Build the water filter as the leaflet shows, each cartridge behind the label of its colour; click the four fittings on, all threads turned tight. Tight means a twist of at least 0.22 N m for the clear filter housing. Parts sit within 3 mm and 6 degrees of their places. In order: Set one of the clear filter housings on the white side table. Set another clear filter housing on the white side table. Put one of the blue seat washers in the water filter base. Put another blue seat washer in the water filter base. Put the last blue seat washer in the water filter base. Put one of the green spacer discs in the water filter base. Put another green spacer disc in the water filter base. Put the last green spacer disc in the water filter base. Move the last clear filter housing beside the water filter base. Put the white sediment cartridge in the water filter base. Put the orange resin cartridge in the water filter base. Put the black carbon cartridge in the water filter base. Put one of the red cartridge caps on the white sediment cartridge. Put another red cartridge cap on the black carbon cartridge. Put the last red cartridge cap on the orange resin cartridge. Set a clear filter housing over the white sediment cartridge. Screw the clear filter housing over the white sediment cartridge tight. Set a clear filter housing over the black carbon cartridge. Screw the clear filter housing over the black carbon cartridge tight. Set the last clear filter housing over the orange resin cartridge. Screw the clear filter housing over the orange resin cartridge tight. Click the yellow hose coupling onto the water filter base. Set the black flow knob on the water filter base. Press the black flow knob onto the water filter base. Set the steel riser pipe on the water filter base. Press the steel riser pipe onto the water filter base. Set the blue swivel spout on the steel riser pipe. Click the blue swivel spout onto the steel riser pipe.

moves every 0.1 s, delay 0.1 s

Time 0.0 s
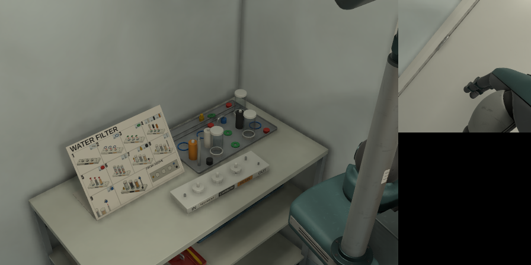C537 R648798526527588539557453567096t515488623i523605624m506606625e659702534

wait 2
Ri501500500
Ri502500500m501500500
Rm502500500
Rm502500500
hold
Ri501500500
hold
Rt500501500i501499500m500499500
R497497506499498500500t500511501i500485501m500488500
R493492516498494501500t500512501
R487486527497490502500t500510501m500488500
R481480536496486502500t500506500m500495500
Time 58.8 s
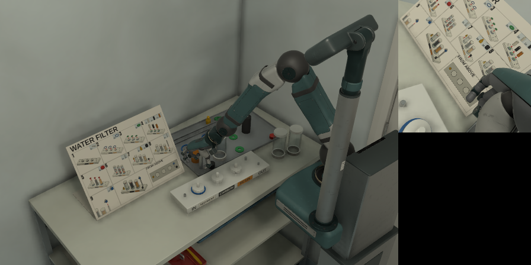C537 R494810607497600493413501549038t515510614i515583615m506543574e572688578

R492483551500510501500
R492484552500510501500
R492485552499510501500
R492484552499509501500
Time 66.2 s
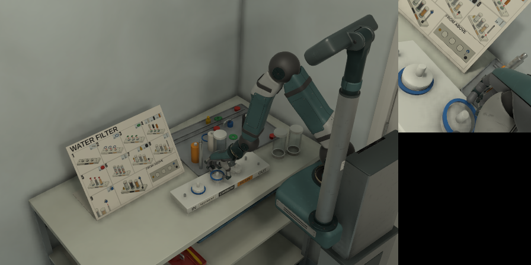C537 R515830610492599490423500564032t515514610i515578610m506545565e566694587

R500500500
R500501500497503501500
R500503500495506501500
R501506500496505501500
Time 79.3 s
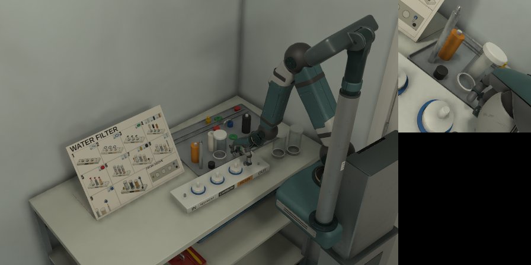C537 R539827631493600493441501581033t516514610i515581611m506543574e579690595

R512499549504502496500t500499500i500499500
R504500551505500495500t500500499i500500499
R498500551505498495500
R493500551504497495500
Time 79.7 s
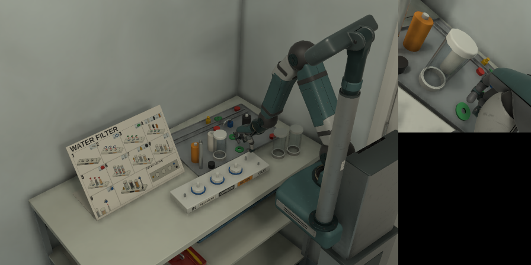C537 R543826652500600499443500582032t516514609i515579610m506543574e583692601

R490500551504496495500
R488500550505495495500
R487502549505495496500
R487506547504495496500
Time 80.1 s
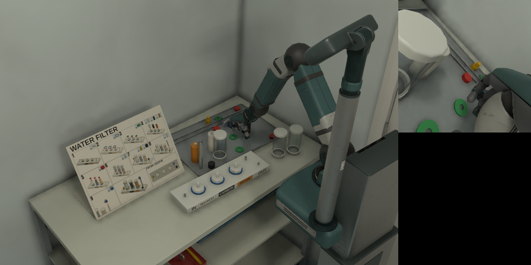C537 R538826673507600505438500578032t516514608i515579609m506543574e582698609

R490512538503496496500
R494517525503497498500
R497515512
R499508504
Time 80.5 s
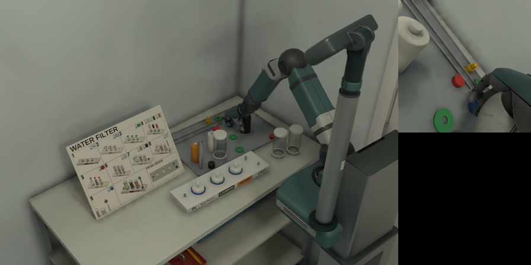C537 R535832687511599509434500575032t516514608i515579609m506543574e579707617

hold
hold
R501508499
R501515499
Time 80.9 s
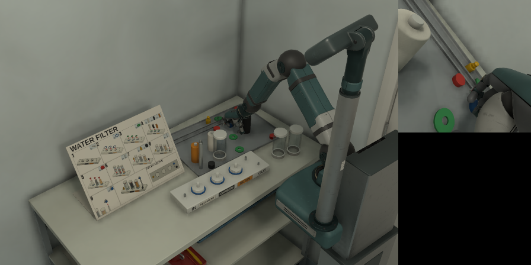C537 R535833688511599510434499575032t516514608i515579609m506543574e578709618

R500519500
R500518500
R500517499
R500515500
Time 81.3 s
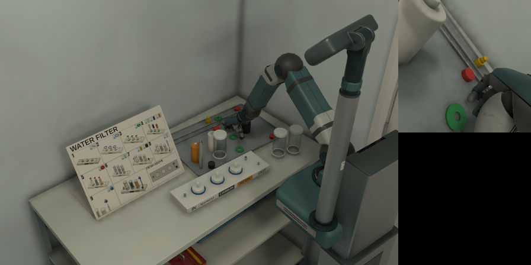C537 R535841688511599510434500575032t516514608i515579609m506543574e576714621

R500509500
R500503500
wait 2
Rt501505498i501495499
R500503499499499499500
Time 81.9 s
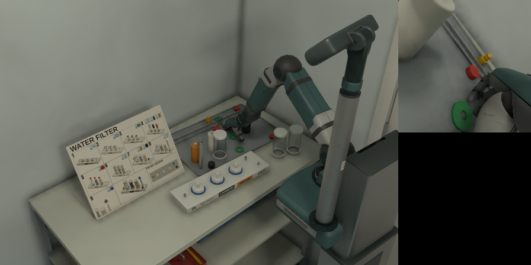C537 R535843688510599510434499575031t515514608i516579608m506543574e575717623

hold
R501501499t501505499i501495500
Rt500504500
R501501500500500500500t500503500i500496500
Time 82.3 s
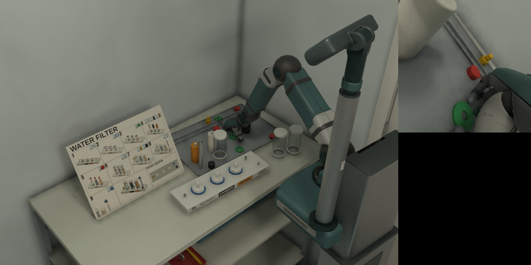C537 R535844688511599510433500575024t516520606i517574607m506543574e575717623

Rt500502500i500496500
Rt500497500i500500501
Rt500499500i500499500m500500499
Rt500501499i500498499m500500497
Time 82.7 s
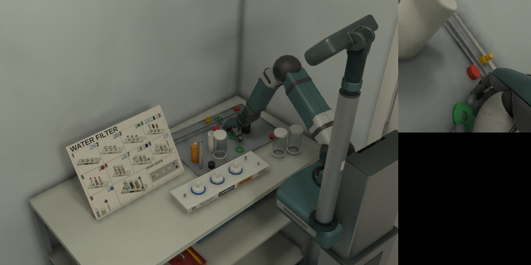C537 R535844688511599510433500575020t516521606i517570607m506543574e575717623

Rt500504499i500496499
Rm500500497
Rm500500497
Rm500500497
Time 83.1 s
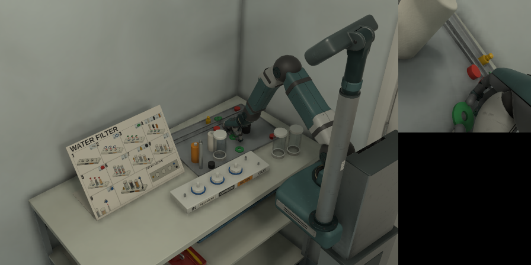C537 R535844688511599510433500575020t516522606i517570607m506543571e575717623

Rm500500497
R500499500m500500497
R500497500
R500494500m500500497
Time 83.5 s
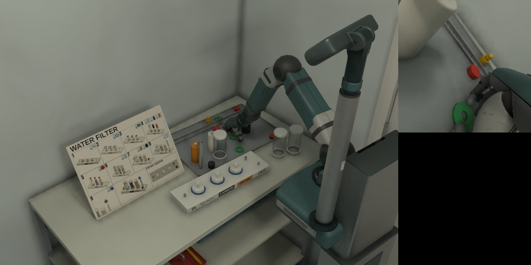C537 R535843688511599510433500575019t516522606i517570607m506543568e575717623

R500492500
R500487500
R500479500
R500468500
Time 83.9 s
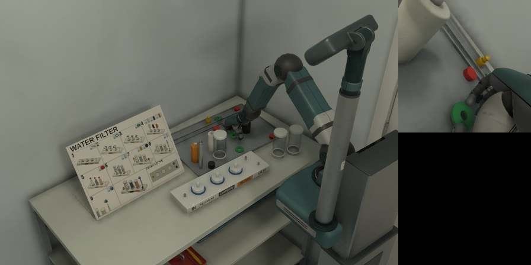C537 R535840687511599510433500575019t517523606i517570607m506544565e576714621

R500457500
R499451497
R497450492500499500500
R493455482500497500500
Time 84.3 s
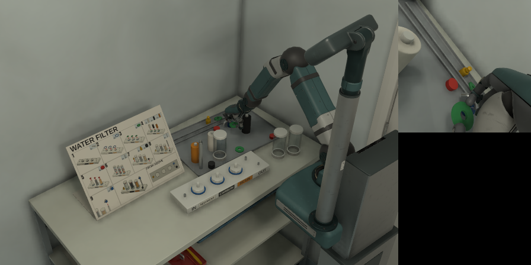C537 R535823687511599510433499574019t517523606i517570607m506543565e580703614

R488463470500495499500
R484475461499493499500
R481486455499492500500
R479493452500491500500
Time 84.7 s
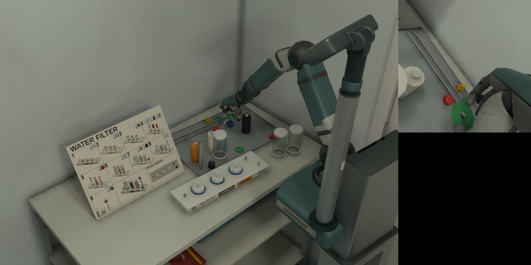C537 R530807676510599511428500570019t517523606i517570607m506543565e584692602

R479495450500490500500
R479496450500489500500
R479496450499489500500
R478496450499489500500
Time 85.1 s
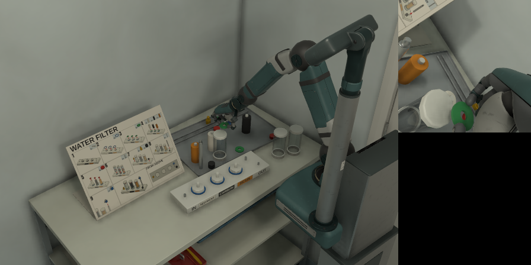C537 R522805655508599513419499558019t517523606i517570607m506543565e583687591

R478496450499489500500
R479496449499489500500
R478496449499488500500
R478496450500488500500
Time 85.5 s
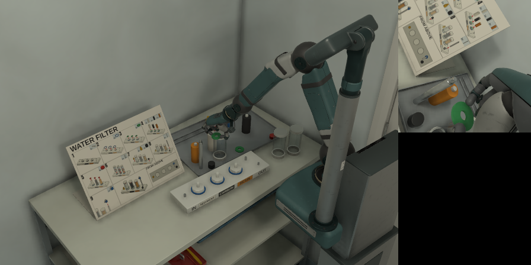C537 R513803635507599514410500544019t517523606i517570607m506543565e583684583

R478496449500488500500
R478497449499488501500
R479499448499488500500
R480509451499488500500
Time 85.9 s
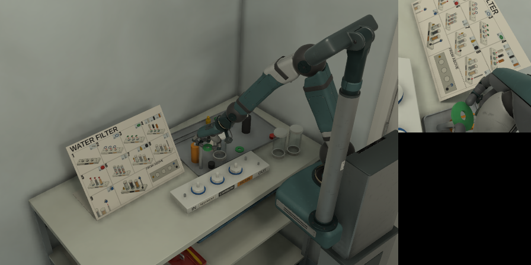C537 R505801614504599515404500528019t517523606i517570607m506543565e583682576

R482522457500490500500
R486536468500492500500
R492545481
R497545491
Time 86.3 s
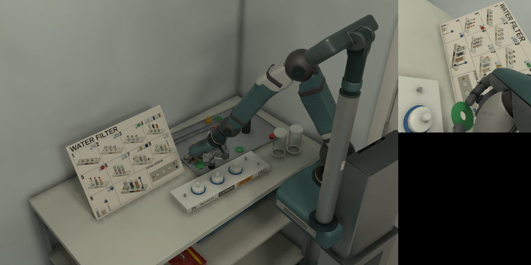C537 R498810598502599515401500513019t517523606i517570607m506543565e574685573

R499537496500500501500
R500524498
R500510499500500500500
hold
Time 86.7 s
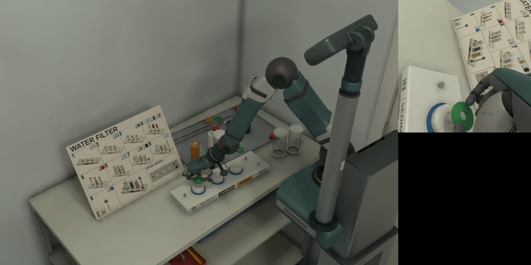C537 R497825595501599515401500512019t517523606i517570607m506543565e562694576

hold
hold
hold
R500501500497505502500
R499503501494509503500
